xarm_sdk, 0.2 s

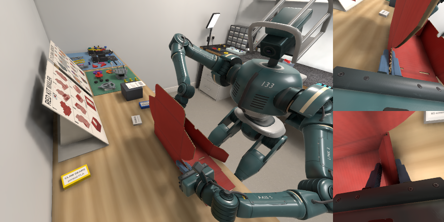R 501 -124 26, 46 -1 -89, -3 -100 0, 33. L 556 84 41, -2 -94 -33, -100 1 2, 2. Base. Camera 797 347 535, -43 -68 -59, -86 50 5
right.set_servo_cartesian([501.2, -124.3, 25.8, 179.8, -27.3, -1.3])
right.set_gripper_position(258)
left.set_servo_cartesian([555.7, 84.5, 40.8, 177.1, -70.8, -87.8])
left.set_gripper_position(19)
base.move(0.0, 0.0, 0.0)

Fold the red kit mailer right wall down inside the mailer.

right.set_servo_cartesian([501.5, -130.3, 21.9, 180.2, -27.0, -1.1])
right.set_gripper_position(181)
left.set_servo_cartesian([554.9, 82.0, 38.1, 177.7, -69.3, -88.7])
left.set_gripper_position(0)
base.move(0.1, 0.0, 0.0)
